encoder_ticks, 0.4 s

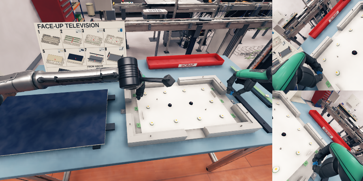R joints 83 99 -85 103 103 -46 -21, 446 -469 66, 0 1 -100, 94 33 0, 4, tips 15 36 124, 24 55 126, 6 56 125, -10 43 56, -22 42 51. L joints 89 23 -91 110 46 -78 77, 463 -61 67, 0 -1 -100, -97 26 -1, 4, tips 15 -37 124, 24 -54 125, 6 -58 126, -10 -43 56, -22 -42 51. Torso joints 258. Base. Head -6 40. Camera 132 -9 444, 69 -8 -72, -10 -99 1
2988,3170,1076,3219,3219,1529,1812,4,15,36,124,24,55,126,6,56,125,-10,43,56,-22,42,51,3059,2311,1015,3302,2574,1161,2920,4,15,-37,124,24,-54,125,6,-58,126,-10,-43,56,-22,-42,51,258,0,0,2048,1979,2500

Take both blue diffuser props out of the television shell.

2989,3087,1082,2976,3270,1507,1745,0,18,55,117,21,43,121,5,47,121,-10,42,56,-21,41,51,3057,2441,1004,3426,2554,1095,3025,0,16,-56,117,22,-46,122,6,-47,120,-10,-43,56,-21,-41,52,258,0,0,2048,1980,2499
